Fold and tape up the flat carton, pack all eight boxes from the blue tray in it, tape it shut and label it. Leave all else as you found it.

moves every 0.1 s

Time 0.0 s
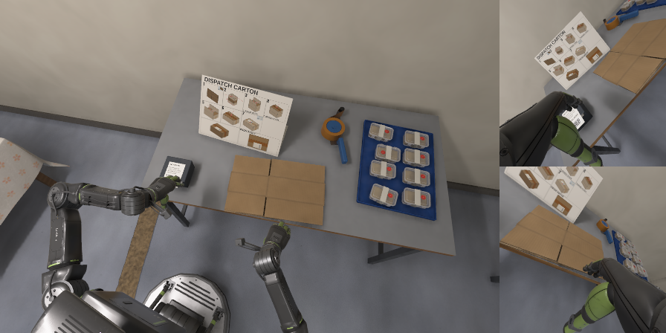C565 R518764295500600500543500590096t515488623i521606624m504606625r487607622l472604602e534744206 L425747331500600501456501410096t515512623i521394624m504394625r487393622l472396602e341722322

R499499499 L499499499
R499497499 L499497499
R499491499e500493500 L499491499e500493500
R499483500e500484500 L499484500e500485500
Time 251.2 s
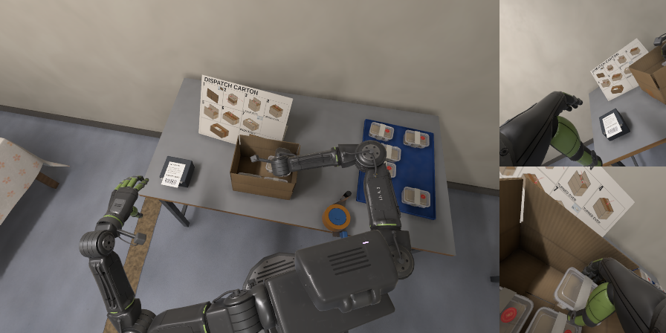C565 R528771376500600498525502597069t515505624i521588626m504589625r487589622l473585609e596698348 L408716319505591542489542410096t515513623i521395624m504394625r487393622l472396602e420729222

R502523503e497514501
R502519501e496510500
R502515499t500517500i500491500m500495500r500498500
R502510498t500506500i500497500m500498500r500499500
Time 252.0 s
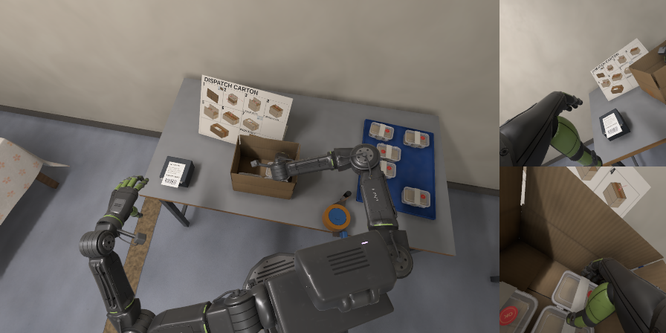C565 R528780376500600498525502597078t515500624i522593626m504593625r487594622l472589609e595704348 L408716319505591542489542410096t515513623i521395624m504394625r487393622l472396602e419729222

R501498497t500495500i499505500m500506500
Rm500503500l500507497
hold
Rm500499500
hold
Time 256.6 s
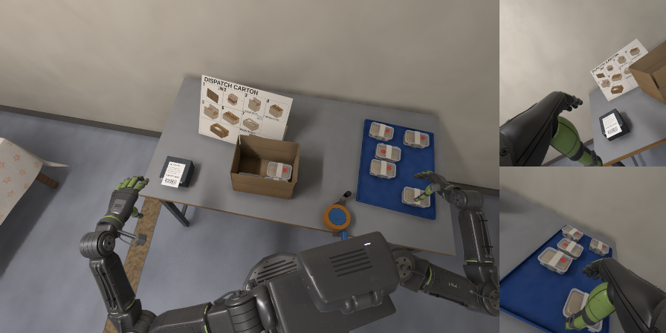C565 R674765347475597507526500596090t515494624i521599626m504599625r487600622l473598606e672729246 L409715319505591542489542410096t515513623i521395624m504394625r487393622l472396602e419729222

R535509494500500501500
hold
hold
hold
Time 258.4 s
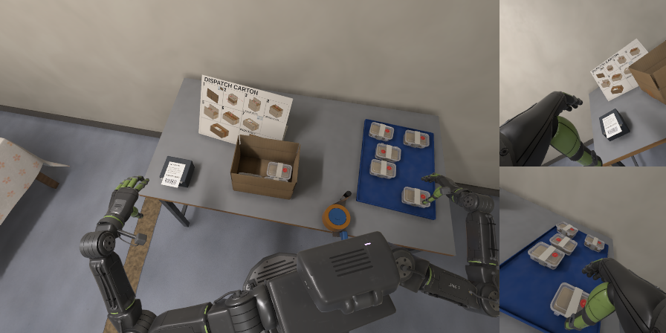C565 R679767346475597507526500597090t515494624i521599626m504599625r487600622l473598606e672730245 L409715319505591542489542410096t515513623i521395624m504394625r487393622l472396602e419729222

R500517500
R500534499
R501536499e495512498
R501528500
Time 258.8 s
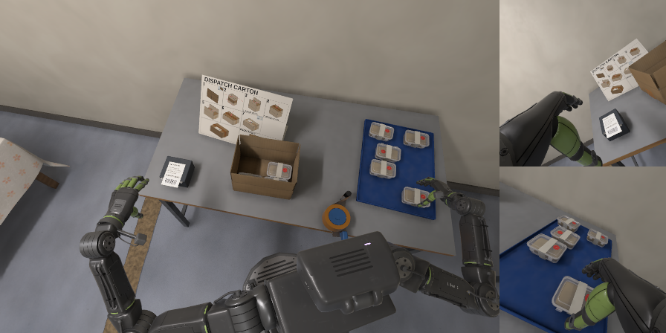C565 R680778345475597506526500597090t515494624i521599626m504599625r487600622l473598606e670732245 L409715319505591542489542410096t515513623i521395624m504394625r487393622l472396602e419729222

R500522500
R499517500t500506500i500495500m500494500r500494500l500494502
R500510500t500512500i500489500m500488500r500488500l500489504
R500503500t500512500i500489500m500488500r500488500l500488503
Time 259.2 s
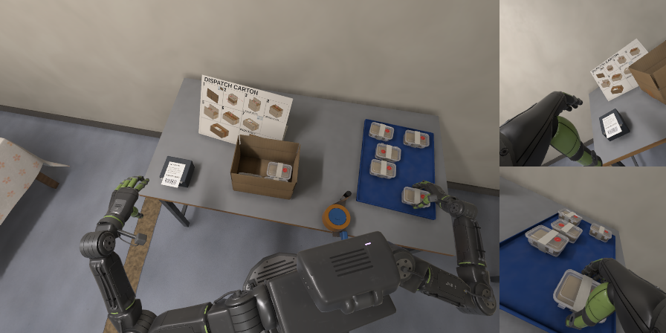C565 R680785345475597507526500597078t515500625i521593626m504593625r487594622l473590609e670735245 L409715319505591542489542410096t515513623i521395624m504394625r487393622l472396602e419729222

Rt500511500i500490500m500489500r500488500l499501500
Rt499498500i500502500m500495500r500495500
Rt499509501i500498500m500500499l499504499
Rt500519500i500494500m500499499
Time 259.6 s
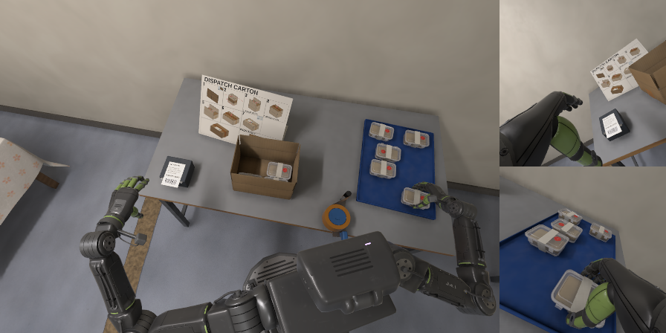C565 R680785345475597507526500597072t516501624i521589626m504587625r487585622l472590609e670735245 L409715319505591542489542410096t515513623i521395624m504394625r487393622l472396602e419729222

Rt501527499i500489500m500496500r500498500l500499500
Rt500524499m500494500
Ri500488500m500493500l500499500
Rm500493499l500498500
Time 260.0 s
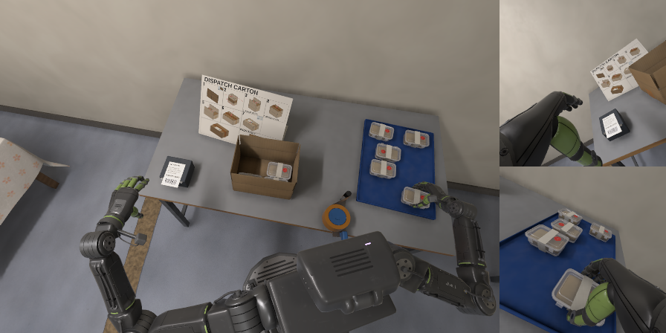C565 R680785345475597507526500597069t516504625i521589625m504588625r487587622l473588609e670735245 L409715319505591542489542410096t515513623i521395624m504394625r487393622l472396602e419729222

hold
hold
Rl500498500
hold
R499499502
hold
R499500501
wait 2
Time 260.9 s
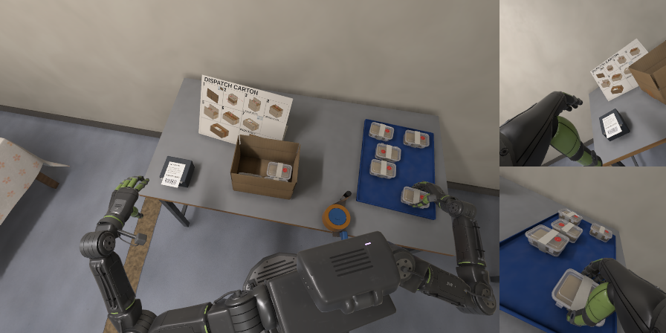C565 R679785346475597507526500597069t516504625i521589625m504588625r487587622l473586609e670735245 L409715319505591542489542410096t515513623i521395624m504394625r487393622l472396602e419729222

hold
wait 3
R500480500
R498462501e503491499
R491457502e503492500
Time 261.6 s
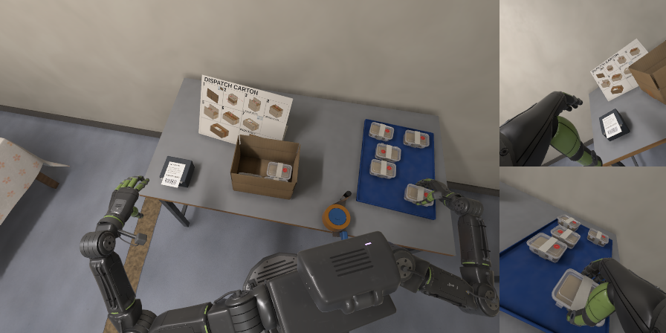C565 R679775346475597507526500597069t516504625i521589625m504588625r487586622l473586609e670732245 L409715319505591542489542410096t515513623i521395624m504394625r487393622l472396602e419729222

R483461504
R469469507
R456475509
R447479510e505494511
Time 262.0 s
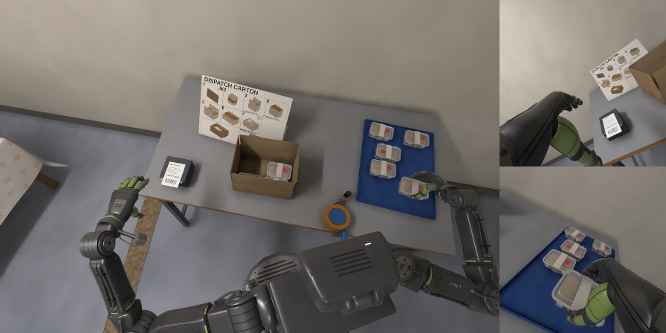C565 R664763348475597507526500597069t516504625i521589625m504588625r487586622l473586609e672728246 L409715319505591542489542410096t515513623i521395624m504394625r487393622l472396602e419729222

R443480511e506495518
R442480512t499522498e508493525
R442480512e509490532
R442480511e508488539
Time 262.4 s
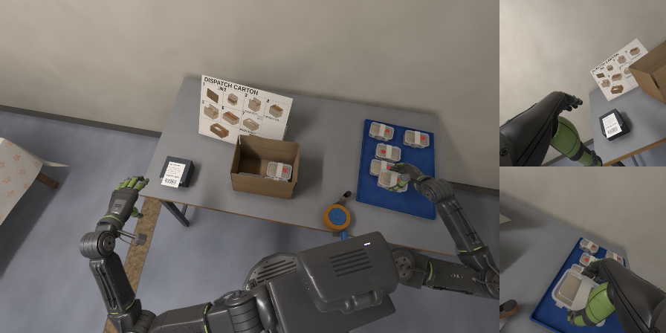C565 R639754353475597507526500597069t516504624i521589625m504588625r487586622l473586609e675725256 L409716319505591542489542410096t515513623i521395624m504394625r487393622l472396602e419729222

R443480511e507484545
R443480511500499501500e504479552
R442480511e500475558
R442480511e493471563
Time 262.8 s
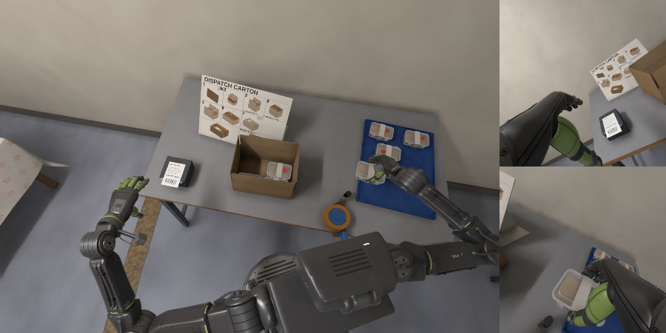C565 R614746358475597506525500597069t516504624i521589625m504588625r487586622l473586609e677716278 L409716319505591542489542410096t515513623i521395624m504394625r487393622l472396602e419729222

R442480511499500501500e486467565
R443480511e478464564
R443480511e470463562
R442481511e463463558
